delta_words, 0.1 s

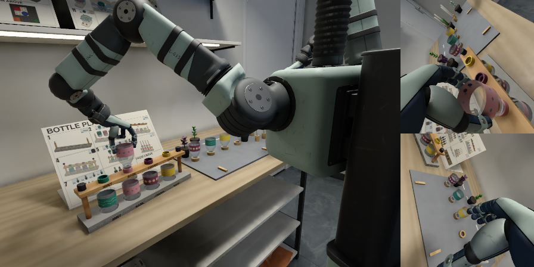R 371 85 902, 0 100 1, -96 -1 28, 81, tips 13 -10 103, 18 89 104, 3 90 105, -11 90 102. L -260 215 629, -2 100 0, -62 -1 -78, 53, tips 13 -7 105, 21 -72 105, 5 -72 105, -8 -31 53. Base. Camera 1218, -2 28 96, 100 5 0

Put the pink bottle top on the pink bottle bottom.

R left 1 L down 1 ccw 21 open 11t500507500i500493500m500493500r500499500 B500500500
